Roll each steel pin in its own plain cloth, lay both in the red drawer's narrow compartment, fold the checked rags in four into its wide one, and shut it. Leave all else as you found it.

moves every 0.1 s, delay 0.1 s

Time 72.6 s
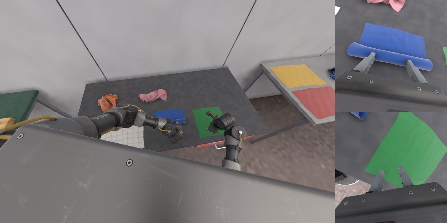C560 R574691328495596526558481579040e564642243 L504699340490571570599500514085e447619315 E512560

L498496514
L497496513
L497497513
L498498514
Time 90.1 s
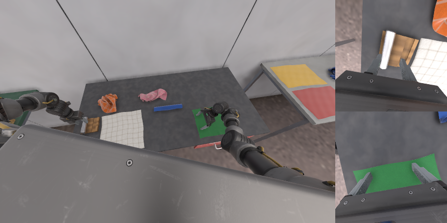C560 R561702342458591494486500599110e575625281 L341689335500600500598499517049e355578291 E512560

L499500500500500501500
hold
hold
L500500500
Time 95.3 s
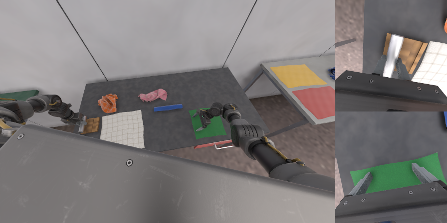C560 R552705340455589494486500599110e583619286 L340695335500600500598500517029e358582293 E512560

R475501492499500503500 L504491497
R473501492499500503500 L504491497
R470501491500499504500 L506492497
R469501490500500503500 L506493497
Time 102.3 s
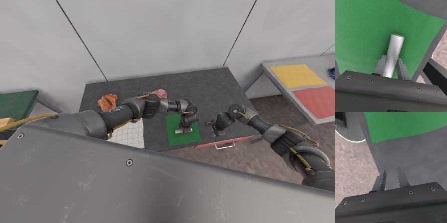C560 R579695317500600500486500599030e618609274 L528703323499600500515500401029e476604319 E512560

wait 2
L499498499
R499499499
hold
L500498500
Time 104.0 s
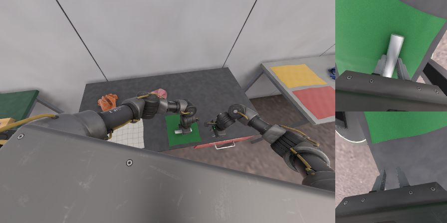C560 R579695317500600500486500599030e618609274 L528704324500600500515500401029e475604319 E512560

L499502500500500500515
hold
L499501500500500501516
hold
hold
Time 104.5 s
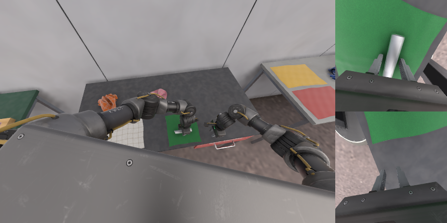C560 R579695317500600500486500599030e618609274 L528704324500600500515500401046e476604318 E512560

hold
R498501498 L500488499
R497502497e501498502 L499479499
R494503496e501497504 L498476499
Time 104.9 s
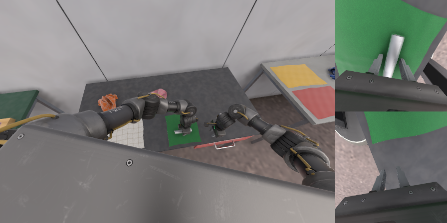C560 R578695316500600500486500599030e618609274 L528701323499600500515500401046e474603320 E512560

R492502496e500496505 L495483498500500500497
R486503495e496497507 L491491492
R481503494500500500503e493498510 L484497485499500500495
R473502493e488500513 L474501476
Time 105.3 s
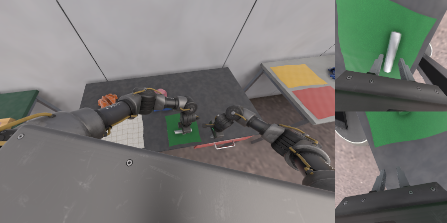C560 R574696314500600500486500599030e617608276 L526696321499600500515500401040e469603323 E512560

R466502492e483500516 L467502471500500500497
R463502492e480503515 L464503467e469509504
R464503493e479503515 L464504467500500500497e473504505
R472503494 L471503473
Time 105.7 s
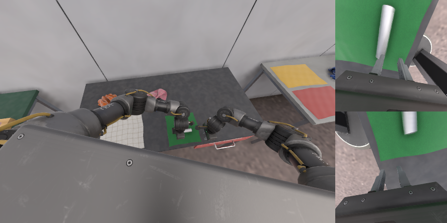C560 R562697312500600500486500599033e610609282 L514696310500600501515501401034e458606325 E512560

R482504496 L480504481
R491505497 L490506489
R496507499 L496508496
R499508500 L499510499
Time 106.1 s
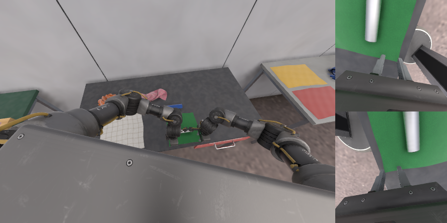C560 R555699310500600500486500599033e606610283 L507698304500600500515500401034e453608324 E512560

R500510500 L500512500
R501511500 L500514500
R500511500 L500515500
R500508500 L500510500
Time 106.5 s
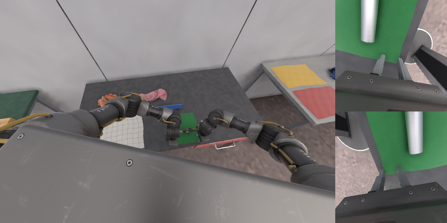C560 R555703310500600500486500599033e605612282 L506703304499600500515500401034e453610322 E512560

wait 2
L500500500
hold
R500501499 L500501500
R500502499 L500502500
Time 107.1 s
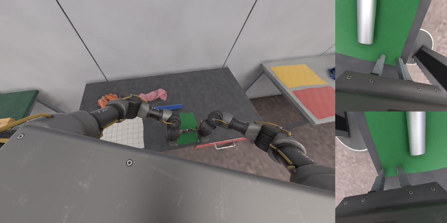C560 R555704310500600500486500599033e605612282 L507705304500600500515500401034e453611322 E512560

R500504500 L500503500
R500504500 L500503500
R500503501500500500497 L500503500500501500496
R500502501500500500496 L499502501
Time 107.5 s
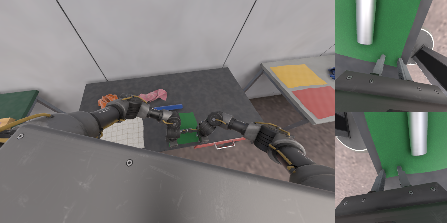C560 R555706310500600500486500599033e605613282 L507706304500600500515500401034e453611322 E512560

R499501502500500500494 L499502502500500500494
R499501503 L499502503
R499501504500500500496 L499502504500500500496
L499502504
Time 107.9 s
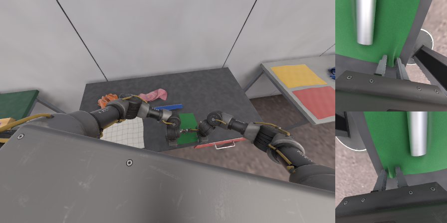C560 R555706311500600500486500599021e604613283 L507706304500600500515500401021e453611322 E512560

R500501503500500500495 L499502503500500500496
R500501503 L499502503
R500501503500500500496 L499502503500500501495
R499501503 L499502503
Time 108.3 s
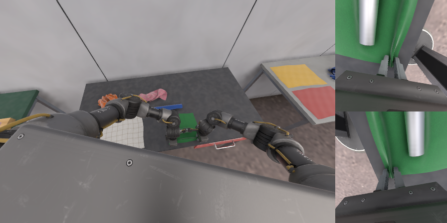C560 R555706312500600500486500599012e604613283 L507706305500600500515500401012e453611323 E512560

R499501503500500500497 L499502503500500500497
R500501503 L499502503
R500501503500500500497 L498502503500500500497
R500501504 L499502503
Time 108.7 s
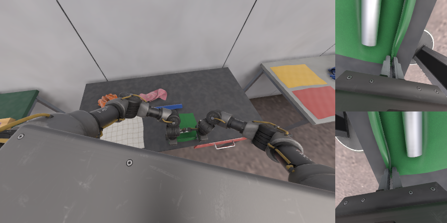C560 R555706313500600500486500599002e603612284 L506706306500600500514500401004e453611323 E512560

L498502503
R500502503 L499502503
hold
L499502502
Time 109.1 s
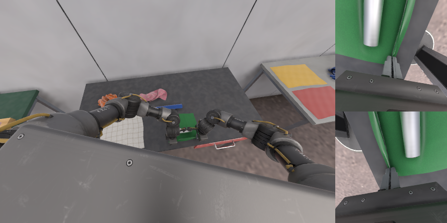C560 R554706314500600500486500599002e602612284 L506706307500600500514500401002e453610323 E512560

R501501502
hold
hold
hold
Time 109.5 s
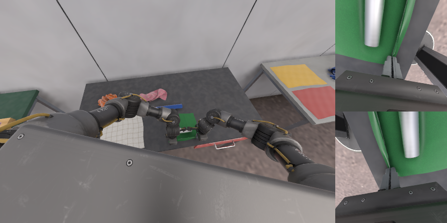C560 R554706314500600500486500599002e602612284 L506706307500600500514500401002e453610323 E512560

hold
R501493502 L499495502
R500485504 L498487504
R499480509 L498481508
R498481512 L498481511
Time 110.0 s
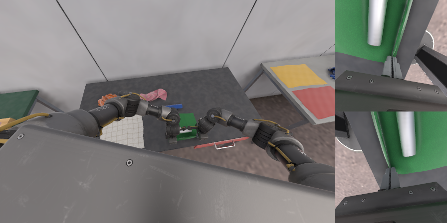C560 R554701315500600500486500599002e603610285 L506702309500600500514500401002e451608325 E512560

R498484513 L498484513
R498488513 L498488513
R498492513 L498492513
R498495513 L498496513e499491506
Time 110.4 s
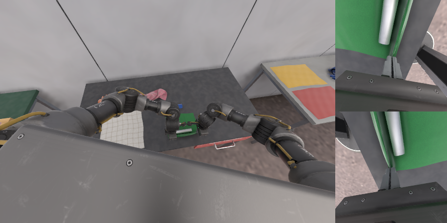C560 R554696320500600500486500599002e602608289 L505697314500600500514500401002e450605328 E512560

R498497513 L498498513
R498500512 L498499513
R498501512 L497501511
R498501512 L497501511
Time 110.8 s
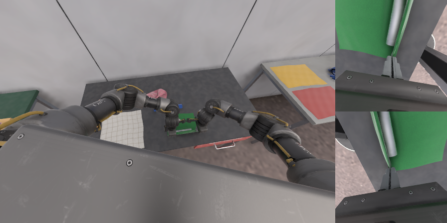C560 R553696325500600500486500599002e599606292 L504696319500600500514500401002e450603329 E512560

R499501511 L498501511
R499501510 L498501511
R499501509 L499502509
R499502508 L499502508
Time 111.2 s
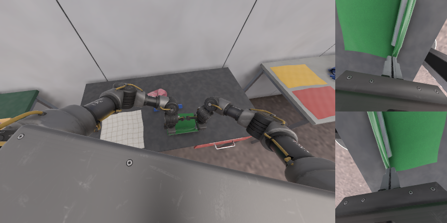C560 R552697329500600500486500599002e596606294 L504697323500600500514500401002e449602330 E512560

L499501505
R500501502
hold
hold
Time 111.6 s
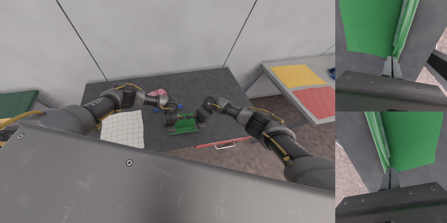C560 R552697331500600500486500599002e595606294 L504697324500600500514500401002e449602330 E512560

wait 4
R501500500
hold
hold
hold
R500500502500500500507 L499500501500500500507
R500500504500500500514 L499500503500500500514
R499500505 L499500505
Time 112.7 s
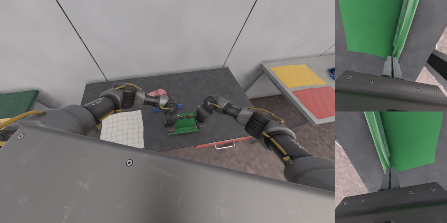C560 R552697331500600500486500599006e595605295 L503697324500600500514500401016e449602330 E512560

R498500504500500500518 L500500505500500500508
R498500504 L500500505
R499500504500500500508 L500500504500500500508
R500500505 L500500504
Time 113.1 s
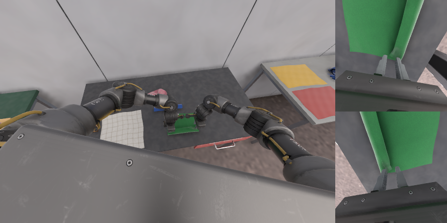C560 R552697333500600500486500599032e594605295 L503697326500600500514500401032e449601331 E512560

R499500505500500500508 L499500504500500500508
R499500505 L499500505
R499500504 L499500505
hold
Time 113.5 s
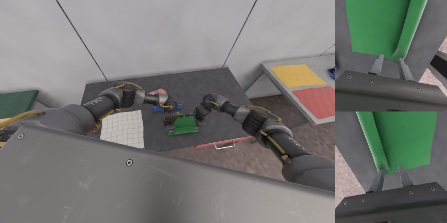C560 R552697335500600499486501599040e592604296 L503697328500600500514500401040e449601331 E512560

R500499501
hold
hold
hold
R500493499 L500493498
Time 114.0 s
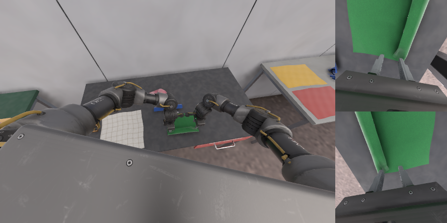C560 R552697335500600500486500599040e592604297 L503697328500600500514500401040e449601331 E512560

R500487498501500500500 L499486497500499500500
R497488497505500500500 L494485496501496500500
R493495494508500501500 L487489495500493500500
R487500490510500502500 L474493494500491500500
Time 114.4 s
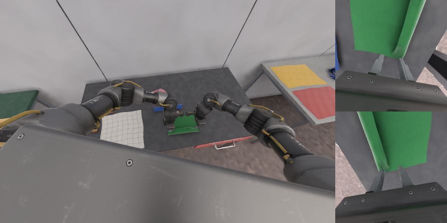C560 R551694334500600504486497599040e596604295 L502693327500600500518500402040e445599332 E512560

R481501487511500502500 L464494492500491500500
R476501484511500502500 L454495491500491500500e455498502
R472501483511500501500 L448495490500491500500
R472501483511500501500 L445496489500491500500
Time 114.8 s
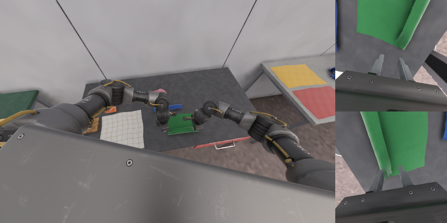C560 R544694329497598518486482597040e599609289 L487691324500600500529500404040e429599333 E512560

R471502483512500502500e498513489 L446496489499491500500
R474502485512500502500 L451497490499491500500
R477502486511499502500 L457497492500490501500
R483501491511499502500 L467499493500490501500
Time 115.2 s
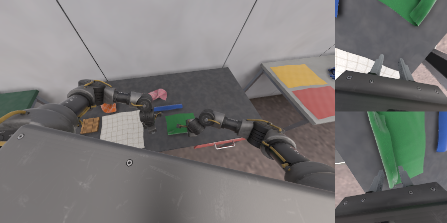C560 R533694323496594533487467593040e598614285 L467689320500600500541500409040e409597329 E512560

R489502495510500502500 L478499496500491500500
R495504498507500501500 L489500498
R498505500 L496500499500498500500
R500506502
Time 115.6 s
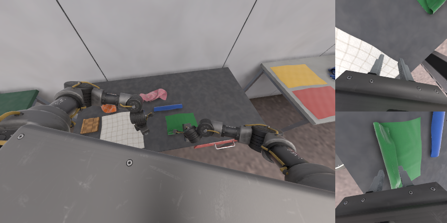C560 R529695321494590543487456589040e599615284 L459688319500600500550500413040e403597327 E512560

R500508503 L500500500
R499510504
R499511505
R499512507
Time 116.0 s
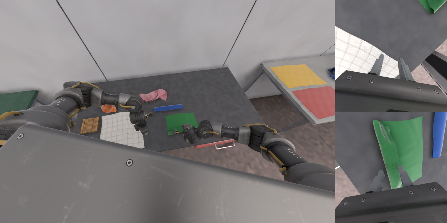C560 R529699323494590543487456589040e597615284 L459688319500600500550500413040e403597327 E512560

R499512508
R500508505
R500503502
hold
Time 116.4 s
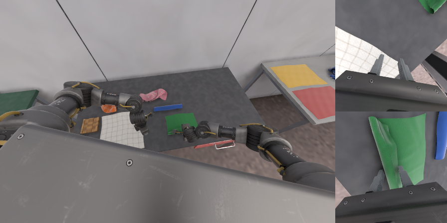C560 R528702325494590543487456589040e596615285 L459689319500600500550500413040e403597327 E512560

hold
R500500500500500500494
hold
R500500499
R500500499500500500494
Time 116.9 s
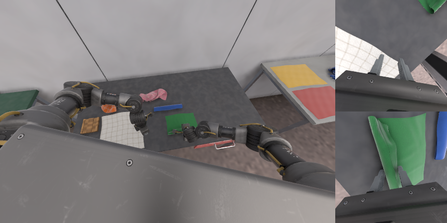C560 R528702325494590543487456589034e596615285 L459688319500600500550500413040e403597327 E512560

R500500499500500500494
hold
R500500500500500500494
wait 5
Re501504494
Re503513482
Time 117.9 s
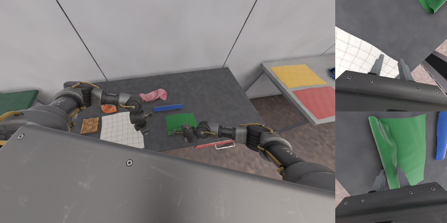C560 R528702325494590543486456589031e596616284 L459688319500600500550500413040e403597327 E512560

Re504521471
R500500499e502524466
Re500524465
Re497522465
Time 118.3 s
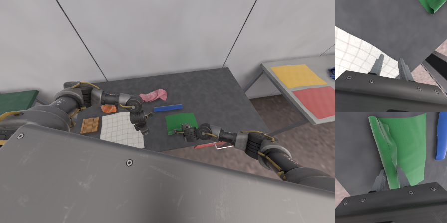C560 R528703325494590543487456589031e596624272 L459689319500600500550500413040e403597327 E512560

Re494521466
Re491520467
Re488519469
R500500501494501499500
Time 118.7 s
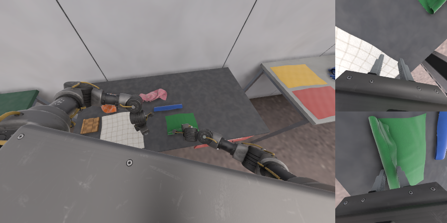C560 R528703325494590543487456589031e593632259 L459689319500600500550500413040e403597327 E512560

R500500502487501498500
R500500503483500497500
R500500503482500497500
R500500503482500497500
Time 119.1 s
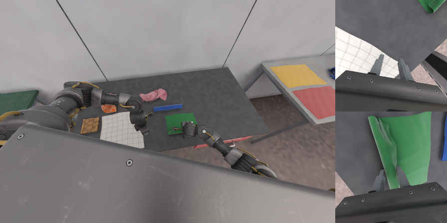C560 R528703326496596527486473595031e578637257 L459689319500600500550500413040e403597327 E512560

R500500502482501497500
R500500502483500497500
R500500502483500497500
R500500502482500497500
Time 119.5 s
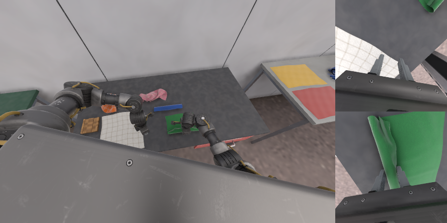C560 R528703326500600503485497599031e561635266 L459689319500600500550500413040e403597327 E512560

R500500502482500497500
R500500502482500497500
R500500502482500497500
R500500502482500498500e489467541
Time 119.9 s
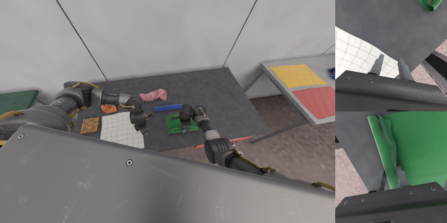C560 R528703327503598478486522597031e554625281 L459689319500600500550500413040e403597327 E512560

R500500501483500498500
R500500500489500498500
hold
hold
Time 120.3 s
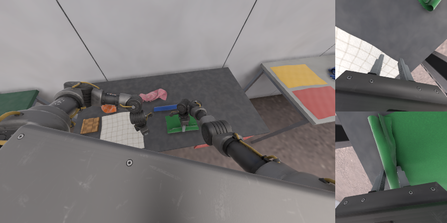C560 R528703327506591460487541590031e550615292 L459689319500600500550500413040e403597327 E512560

R501500500500500500500
hold
hold
hold
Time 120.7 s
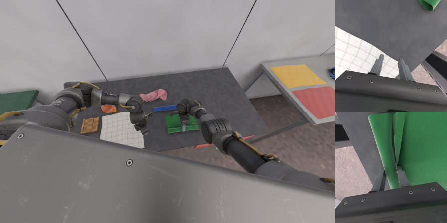C560 R528703328506591460487541590031e550614293 L459689319500600500550500413040e403597327 E512560

hold
hold
hold
hold
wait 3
